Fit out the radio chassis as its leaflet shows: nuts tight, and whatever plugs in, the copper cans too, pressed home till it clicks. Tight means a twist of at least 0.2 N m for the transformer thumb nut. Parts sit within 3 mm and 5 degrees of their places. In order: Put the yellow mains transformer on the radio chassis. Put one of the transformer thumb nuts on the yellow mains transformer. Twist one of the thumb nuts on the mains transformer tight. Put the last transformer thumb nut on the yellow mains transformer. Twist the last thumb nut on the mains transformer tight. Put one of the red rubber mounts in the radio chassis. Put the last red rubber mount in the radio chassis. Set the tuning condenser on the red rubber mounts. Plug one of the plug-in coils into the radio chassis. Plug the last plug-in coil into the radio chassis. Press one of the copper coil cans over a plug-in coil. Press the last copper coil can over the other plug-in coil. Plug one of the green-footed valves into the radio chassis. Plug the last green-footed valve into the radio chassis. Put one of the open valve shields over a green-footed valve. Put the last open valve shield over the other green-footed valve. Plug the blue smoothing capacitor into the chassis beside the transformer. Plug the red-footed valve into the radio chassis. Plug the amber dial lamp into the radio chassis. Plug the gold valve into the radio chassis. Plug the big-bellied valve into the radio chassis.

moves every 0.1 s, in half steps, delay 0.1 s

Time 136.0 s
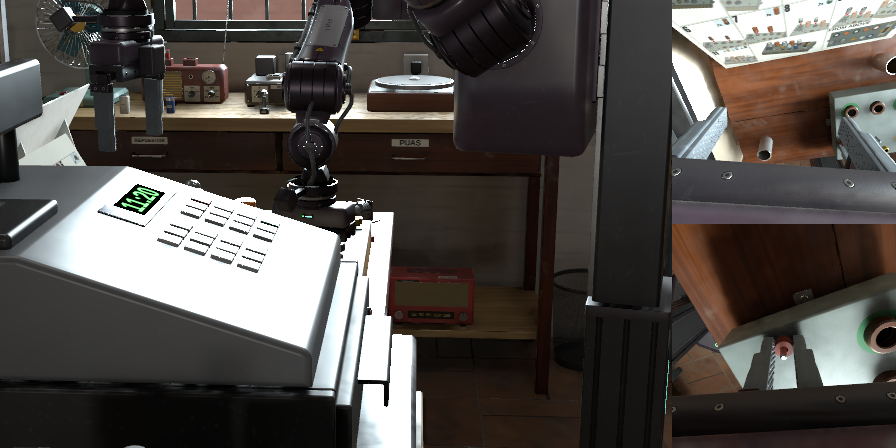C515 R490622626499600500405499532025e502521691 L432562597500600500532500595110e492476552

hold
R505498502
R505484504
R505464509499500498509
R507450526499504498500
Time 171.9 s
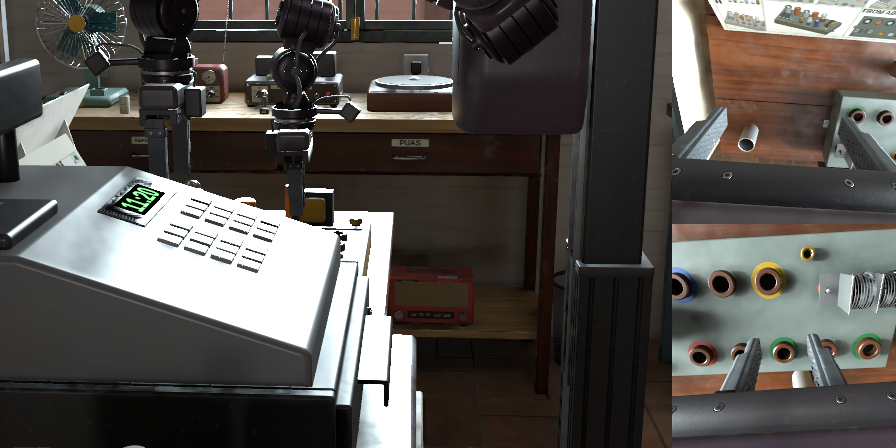C515 R481602664501600500494500400045e493499730 L446575592500600500508500600110e515482569

R459506529501538502500 L504498503
R457506530500538500500
R456506528500536500500
R456506528500536500500
R456506528500536500500e498508505
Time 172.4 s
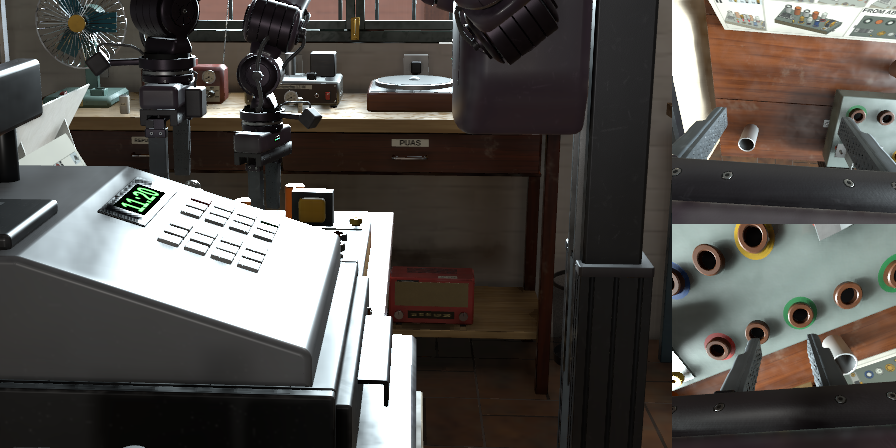C515 R468604671501600500459500409045e492503735 L446575591500600500508500600110e515482569

R456506528501536502500
R456506528501536502500
R457508530500536500500
R457508530500536500500
R457506530500536500500
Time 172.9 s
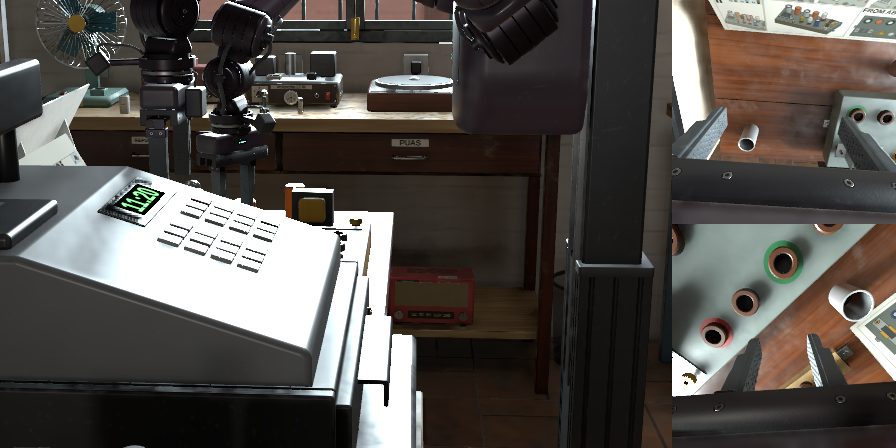C515 R455606679501600500430501428045e492506737 L446575591500600500508500600110e515482569

R459506529500536500500
R458506528501538502500
R458508528501538502500
R458508528501536502500
R456508528500536500500
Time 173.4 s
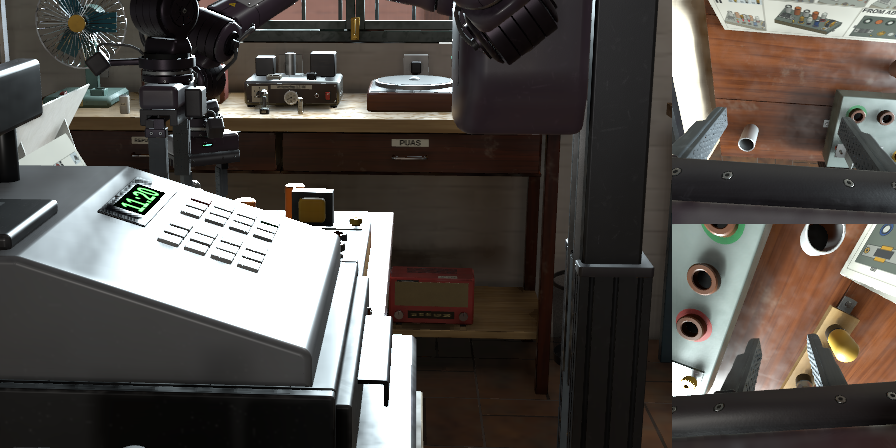C515 R443608686500600500409501458045e491512737 L446575591500600500508500600110e515482569

R457510530500536500500
R459510529501536502500
R459510529501536502500
R458512528500534500500
R463518525500526500500
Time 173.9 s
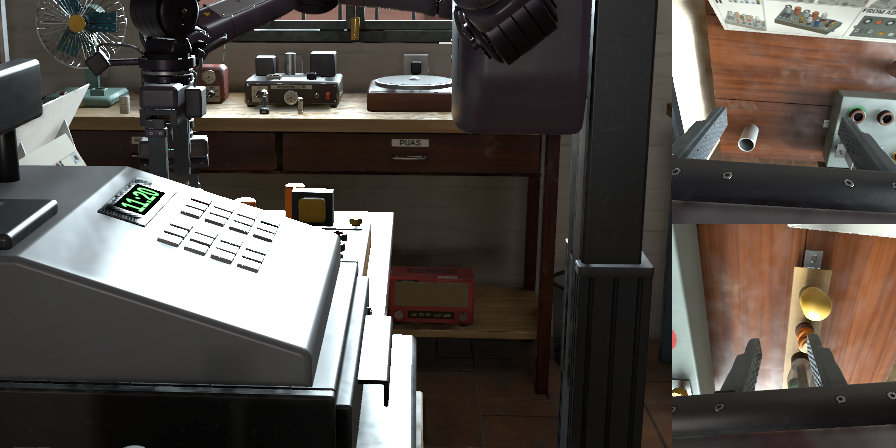C515 R430611694500600500400500492045e489518733 L446575591500600500508500600110e515482569

R473520522501516502500
R486512512
R498502505
R505498504498500501500
R506498503
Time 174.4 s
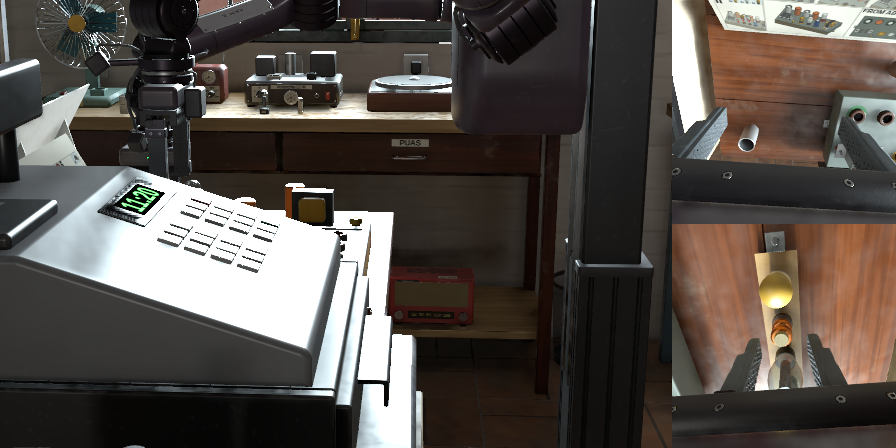C515 R422615697500600500400500506045e489523726 L446575591500600500508500600110e515482569

hold
hold
hold
R506498503
R509498504
hold
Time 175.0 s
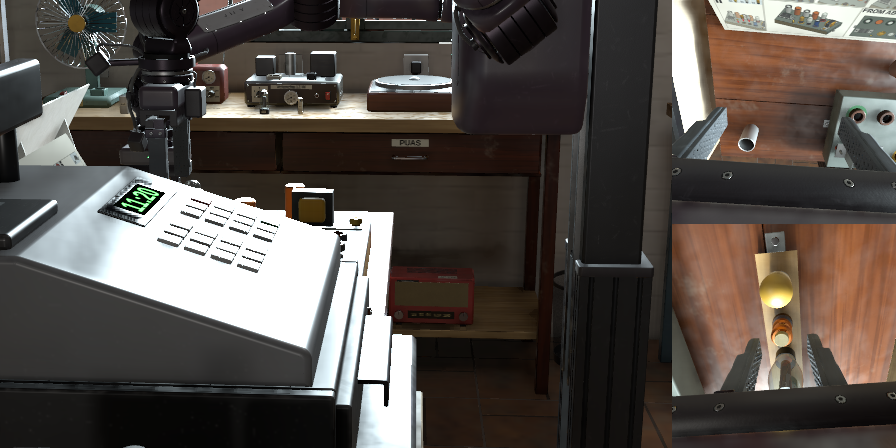C515 R423615697500600500400500506045e489523726 L446575591500600500508500600110e515482569

hold
hold
hold
R506512503
R506528503
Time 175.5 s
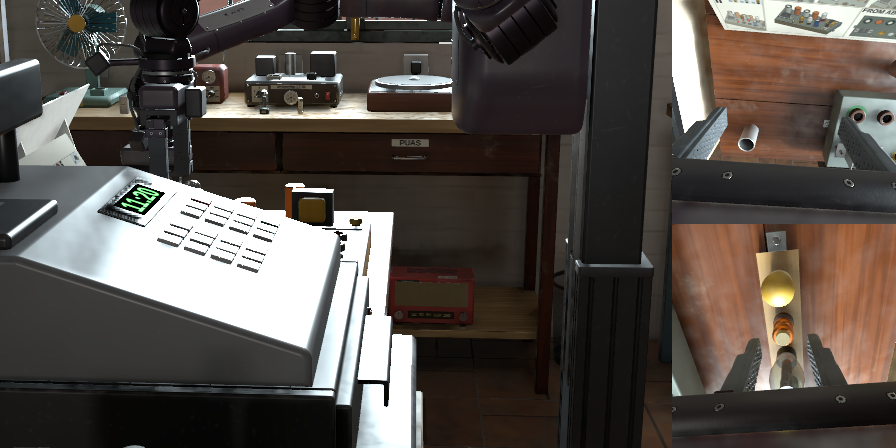C515 R423615698500600500400500506045e489523727 L446575591500600500508500600110e515482569

R506540503
R506542503
R505540502
R505532502
R506524503
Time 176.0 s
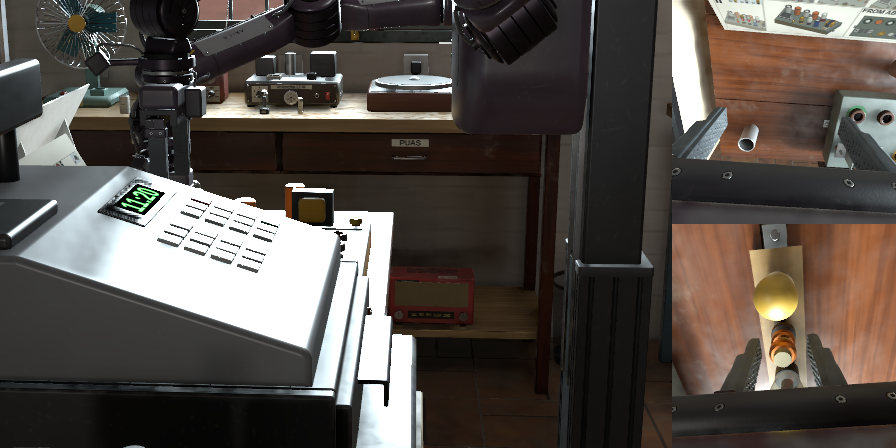C515 R423626698500600500400501506045e489530724 L446575591500600500508500600110e515482569

R506516503
hold
hold
R506498503501500502466
hold
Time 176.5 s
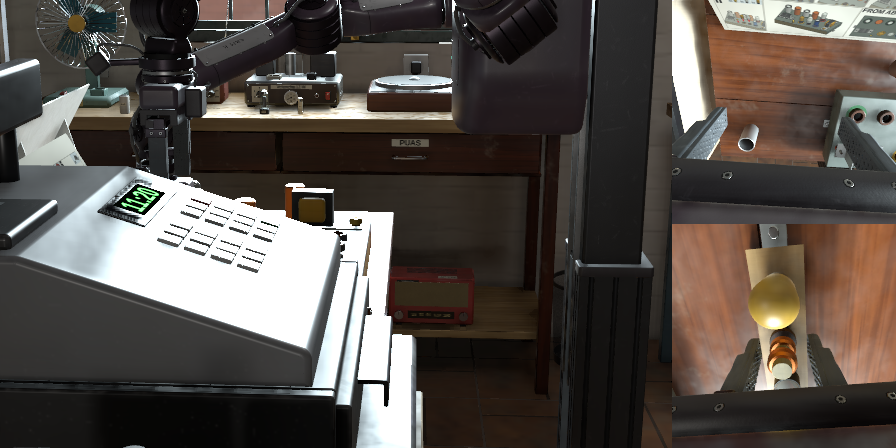C515 R423629698500600500400500506045e490533722 L446575591500600500508500600110e515482569

hold
hold
hold
hold
R506494503
R506480503
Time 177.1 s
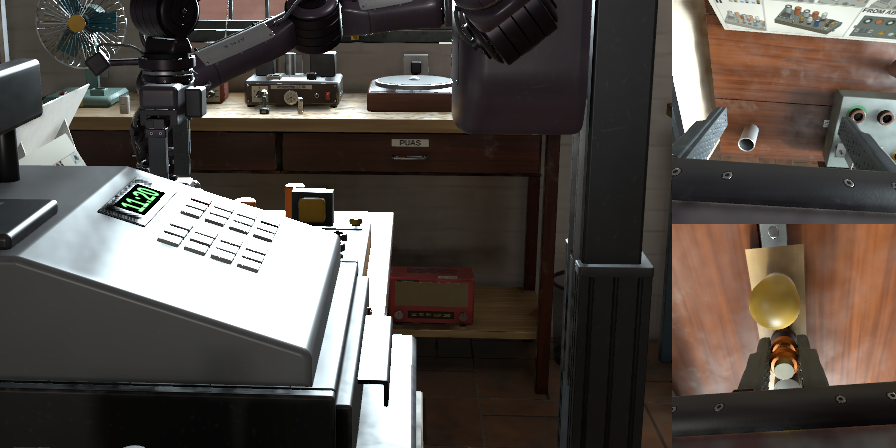C515 R423629698500600500400500506024e490533723 L446575591500600500508500600110e515482569

R508462502
R509442500
R510428497499500498500e498454505
R516414491
R524408482
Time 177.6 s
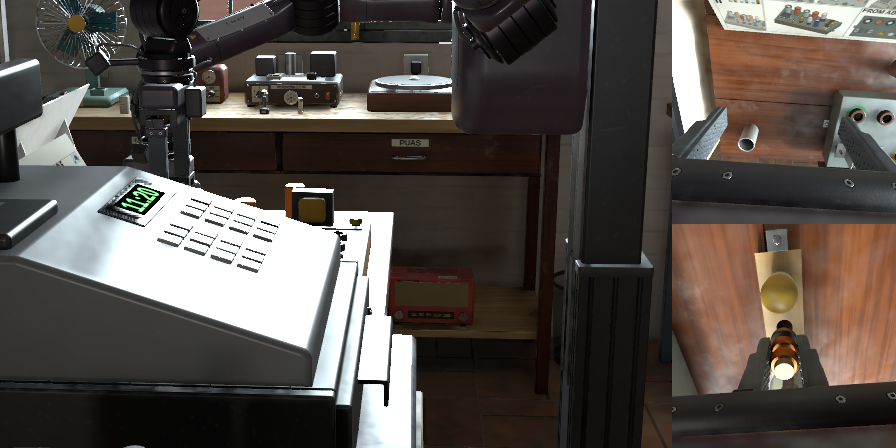C515 R423617697500600500400500506024e489524727 L446575592500600500508500600110e515482569

R536414466
R547428456e507448501
R558450443e507454492
R564472433e507464483
R568494429e504480477
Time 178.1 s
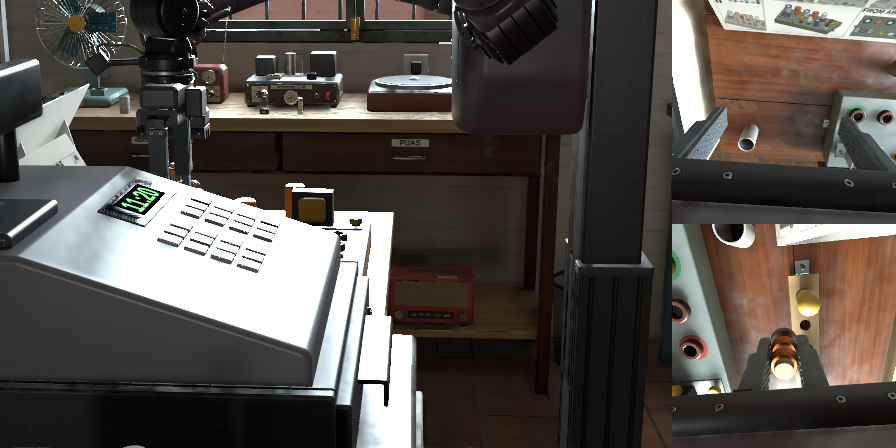C515 R434597686500600500400500506024e491508732 L446575591500600500508500600110e515482569

R568510429
R568518429
R567522431
R567522431
R565522432
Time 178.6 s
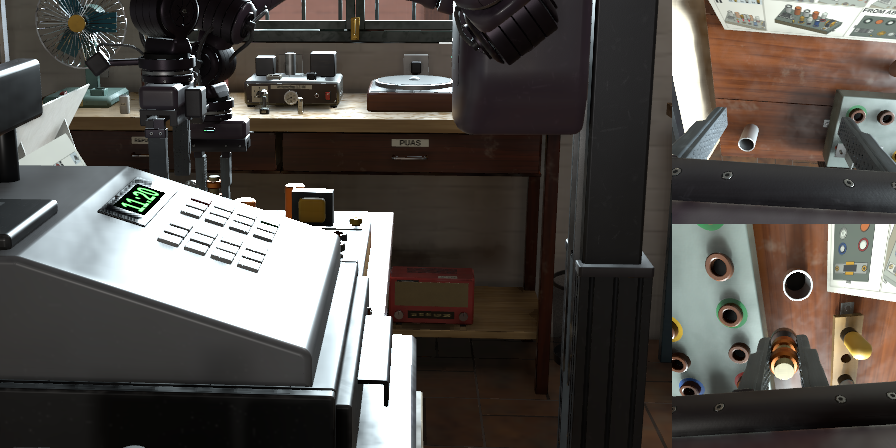C515 R452600666500600500400500506024e491507726 L446575591500600500508500600110e515482569

R559518438
R553516446
R540512460
R530508472
R517504489
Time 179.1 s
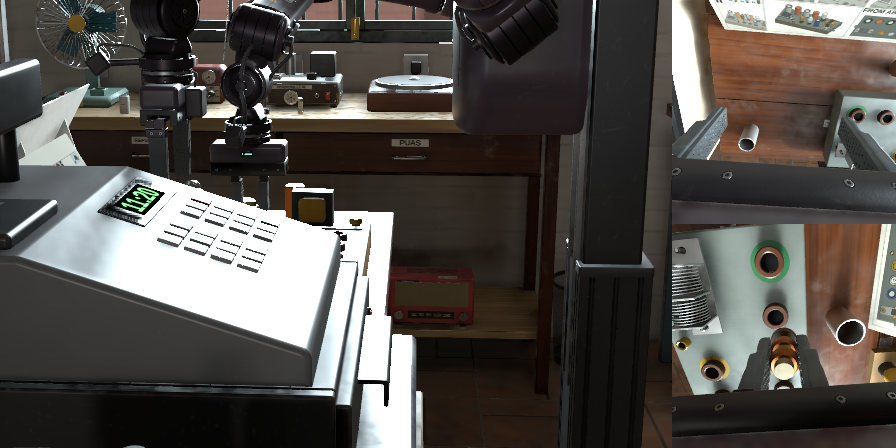C515 R466605650500600500400500506024e491512716 L446575591500600500508500600110e515482569

R506500499
hold
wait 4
R501498502
hold
hold
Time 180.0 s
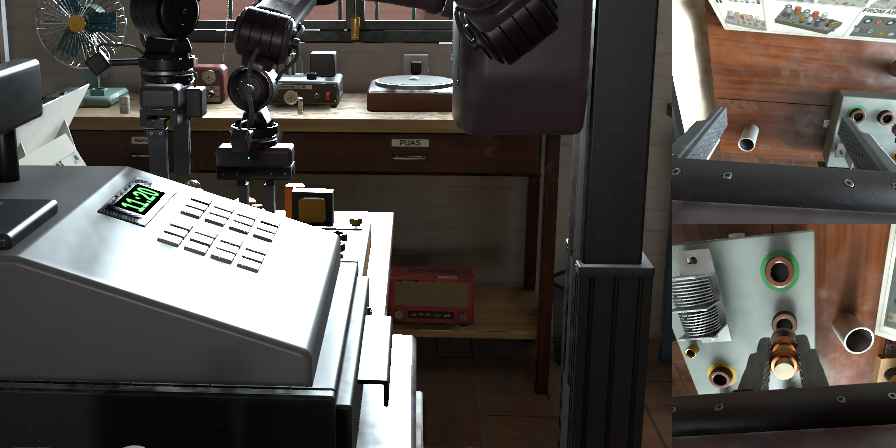C515 R468606648500600500400500506024e491512715 L446575591500600500508500600110e515482569

hold
R502502504
R502508504
R501510502
R503508501
R504508503
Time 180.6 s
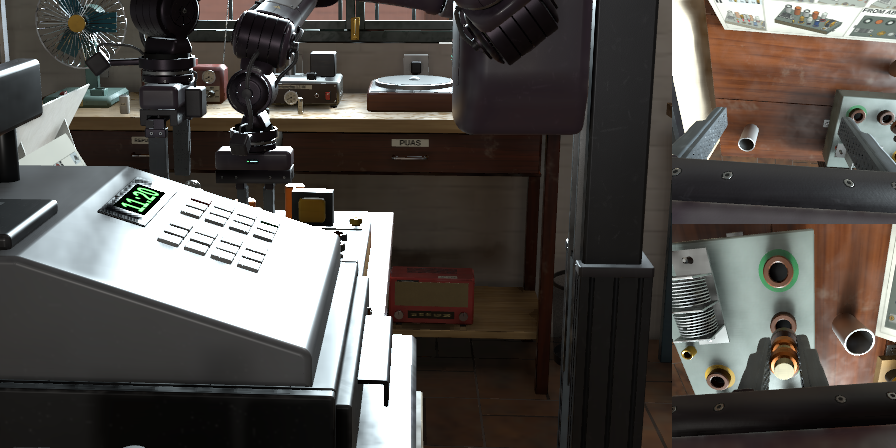C515 R468607648500600500400500506024e491513715 L446575591500600500508500600110e515482569

R504510503
R504510503
R504510503
R502508504
R501508502
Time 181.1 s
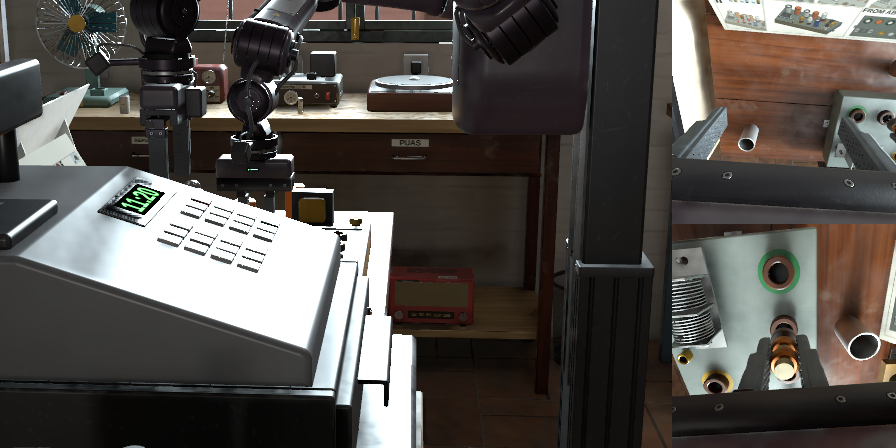C515 R468610648500600500400500506024e491515714 L446575591500600500508500600110e515482569

R503508501
R504508503
R504508503
R504508503
R503508501e502502487
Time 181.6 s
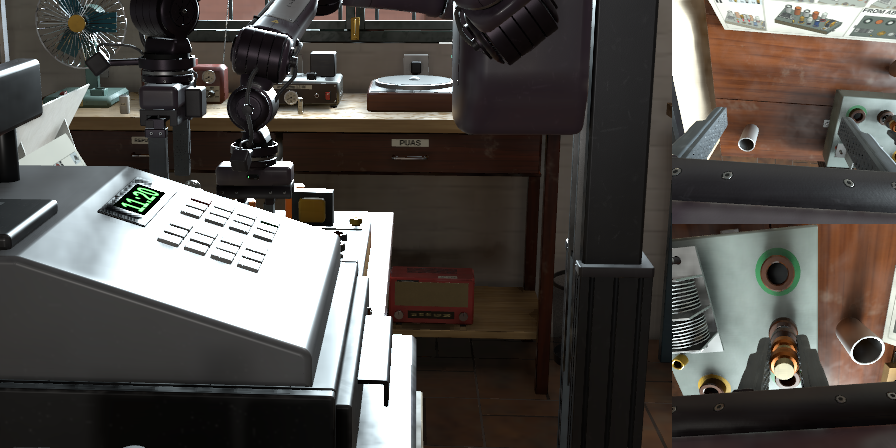C515 R468613648500600500400500506024e491517714 L446575591500600500508500600110e515482569

R501506502
R502506504
R504508503
R504508503
R501508502
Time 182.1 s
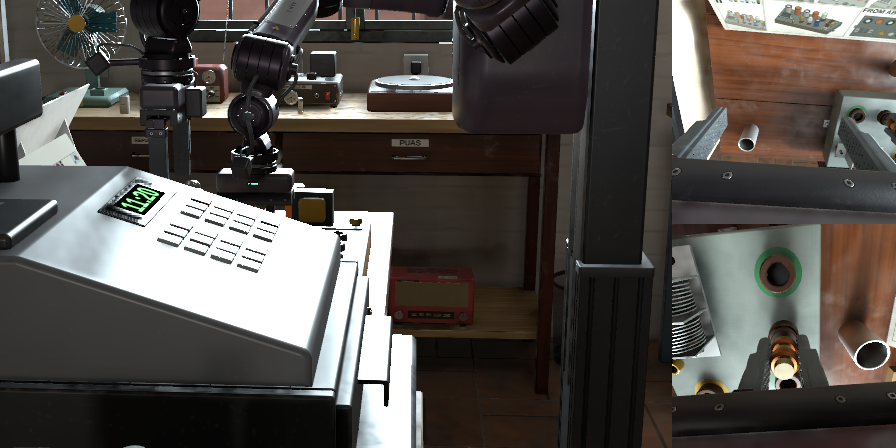C515 R468616648500600500400500506024e491518714 L446575591500600500508500600110e515482569

hold
hold
hold
R501502502
R501500502499500498514
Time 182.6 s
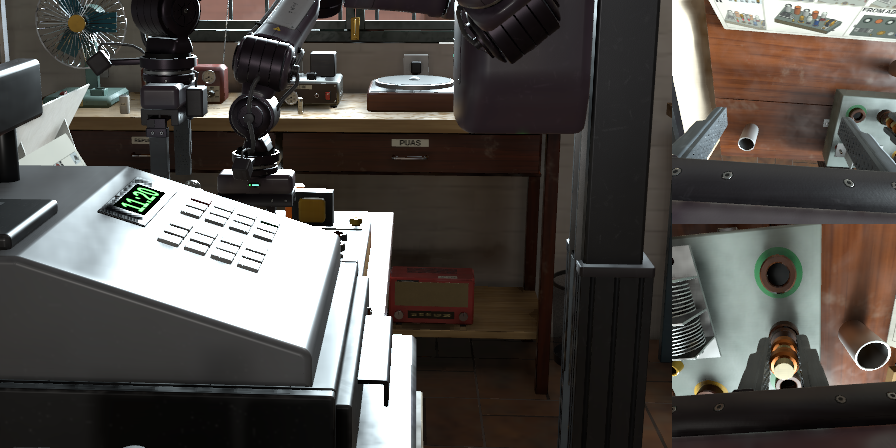C515 R468616648499600500400499506024e491518713 L446575591500600500508500600110e515482569

R501498502499500498512
hold
hold
hold
hold
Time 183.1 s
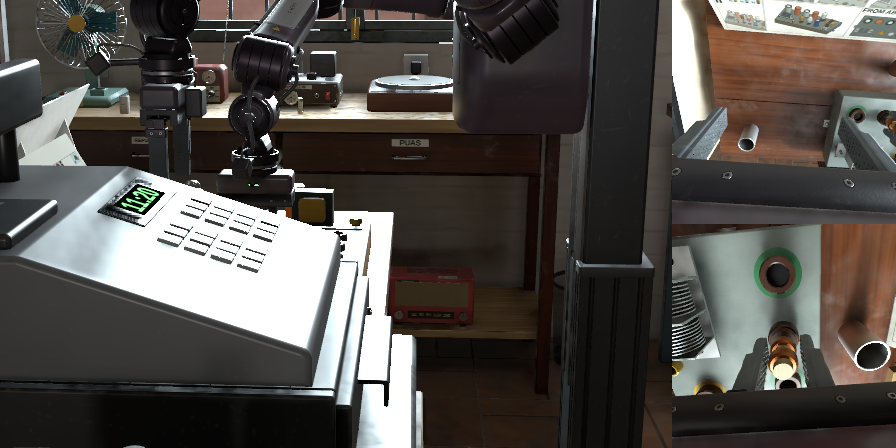C515 R468616648500600500400500506036e491518713 L446575591500600500508500600110e515482569

R504494503
R504474503
R503452505500500500509
R499436514
R493428529e506446519
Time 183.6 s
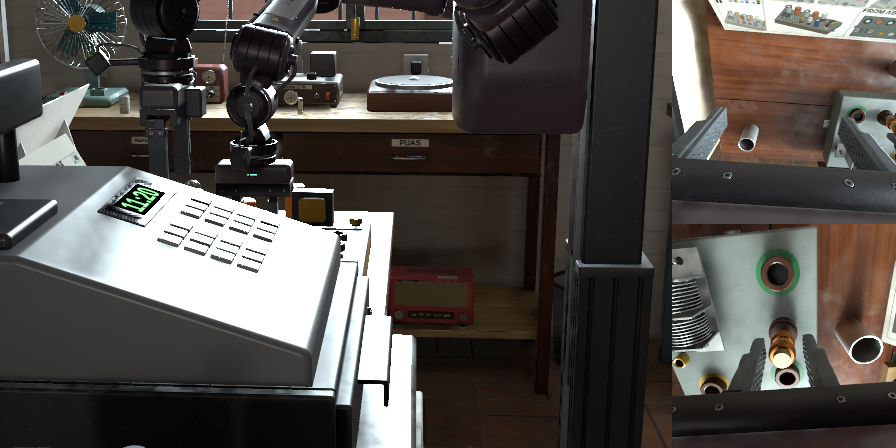C515 R468610648500600500400500506036e491515715 L446575591500600500508500600110e515482569

R480444559e508440539
R467468586
R463490600
R463502603
R462510601
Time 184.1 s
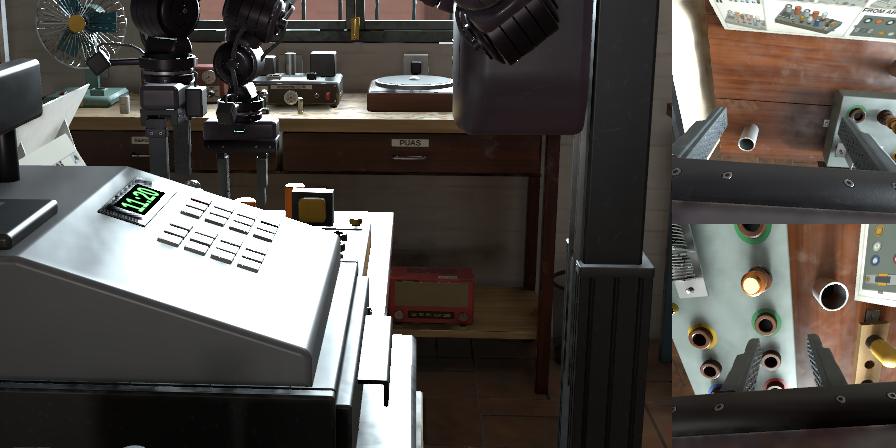C515 R461599666500600500400500506045e492504729 L446575591500600500508500600110e515482569

R463512600
R465514599
R465514599
R464514602
R463514603
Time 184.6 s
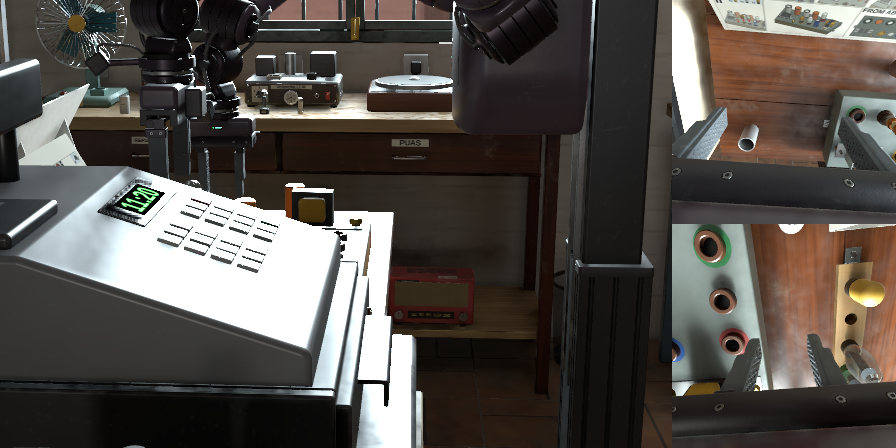C515 R450602693501600500400501506045e494505747 L446575591500600500508500600110e515482569

R463514600
R464514597501500502500
R465514599e506508519
R463514600e504514516
R462514601e499532514
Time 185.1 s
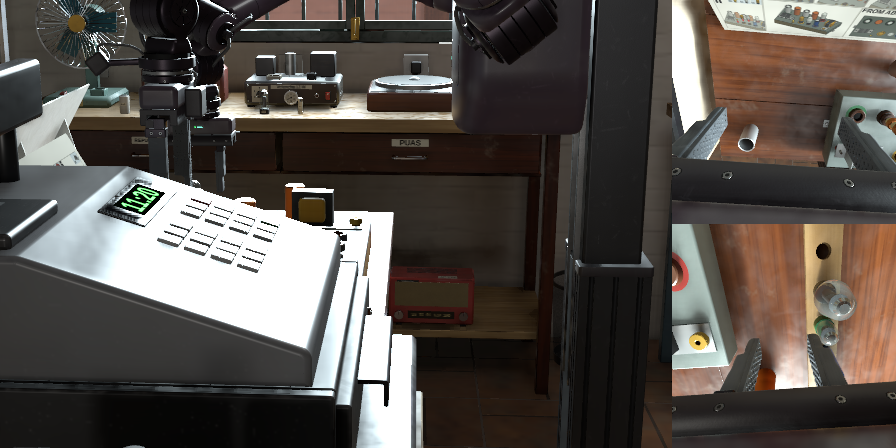C515 R438606721501600500400501506045e497507757 L446575592500600500508500600110e515482569

R465516599e497538511
R469518592e495528498
R472518582e492534493
R480520559e489540488
R490524535
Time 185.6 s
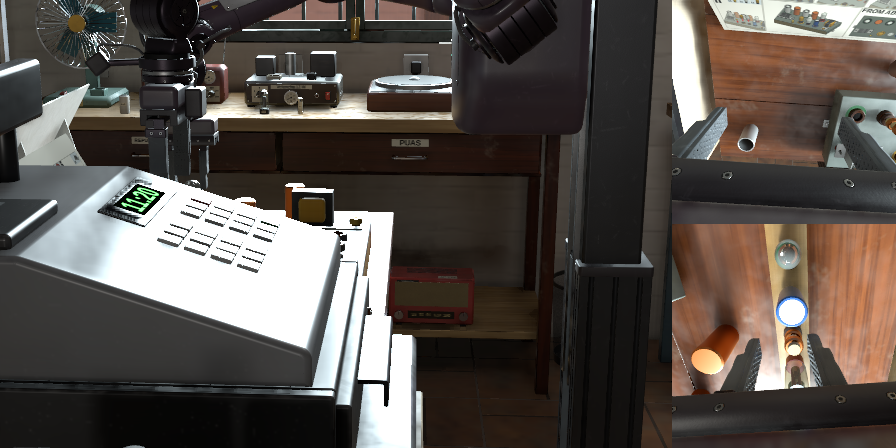C515 R428611746500600500400500506045e497515761 L446575592500600500508500600110e515482569

R497514515
hold
hold
hold
hold
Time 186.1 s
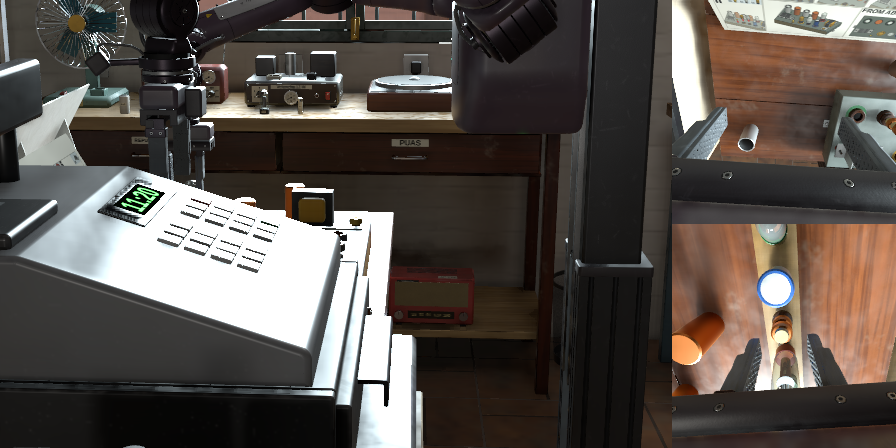C515 R426614751500600500400500506045e496518760 L446575592500600500508500600110e515482569

hold
R504500500
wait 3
R506512499
R506528499
R506540499
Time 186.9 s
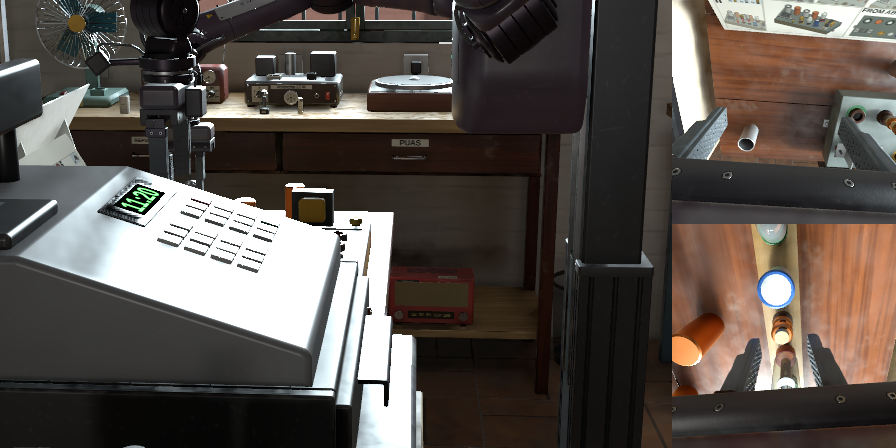C515 R426616751500600500400500506045e496519760 L446575592500600500508500600110e515482569

R505544502
R504540503
R504532500
R504524500
R505516502
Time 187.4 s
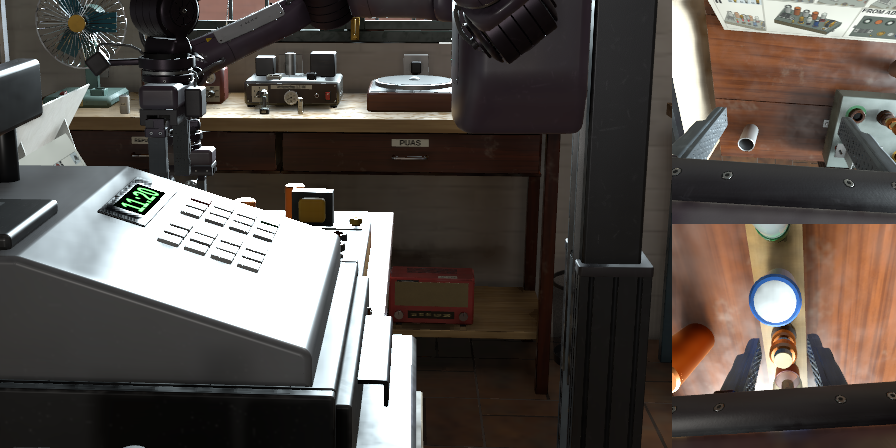C515 R426627751500600500400500506045e495526758 L446575592500600500508500600110e515482569

Re495520491
R503500501
hold
R504498500500500500466
hold
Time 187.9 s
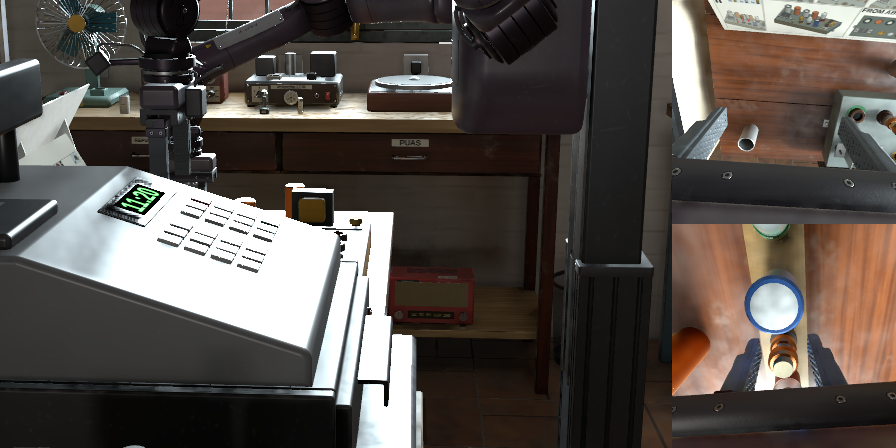C515 R426629751500600500400500506045e495529757 L446575592500600500508500600110e515482569

hold
hold
hold
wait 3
R504496500
R504480500
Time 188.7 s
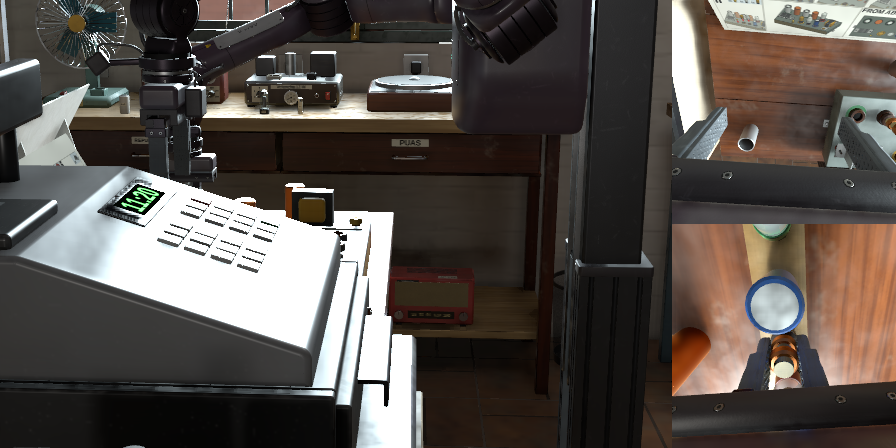C515 R426629751500600500400500506024e495529757 L446575592500600500508500600110e515482569

R503460501
R504438500
R506420499
R510408492
R514404481
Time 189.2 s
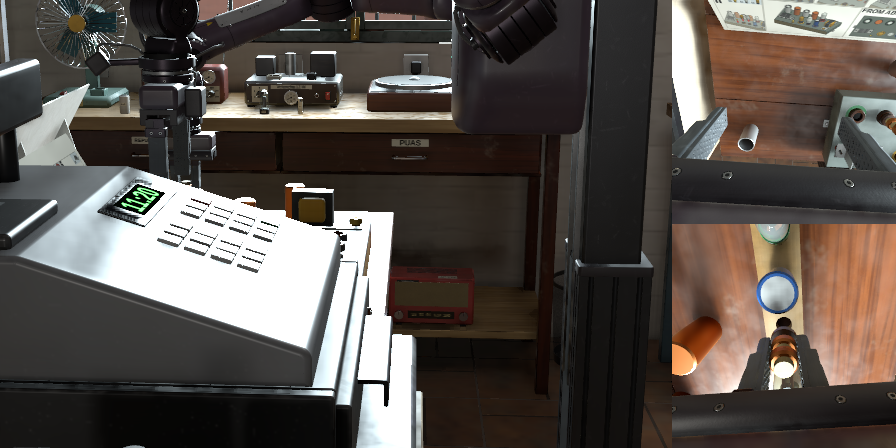C515 R426616751500600500400500506024e497521761 L446575592500600500508500600110e515482569

R528418460
R541438437e513454507
R551466422e510460501
R556488415e504482498
R557504412e497500495
